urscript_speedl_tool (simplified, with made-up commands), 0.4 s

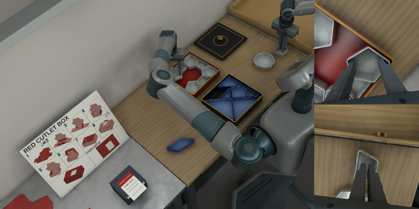R 435 1499 1396, 0 100 0, 68 0 -74, 5. L -137 1487 1280, 0 100 0, -100 0 1, 50. Base. Camera 2419, -12 80 59, 99 15 0

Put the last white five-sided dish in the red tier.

right: speedl(in_tool([0.000, -0.001, 0.030, 0.00, 0.00, 0.00]), a=5)
right: rq_move(240)
left: speedl(in_tool([-0.003, 0.004, 0.028, 0.00, 0.00, 0.00]), a=5)
left: rq_move(149)
set_base([0.000, 0.000, 0.000])
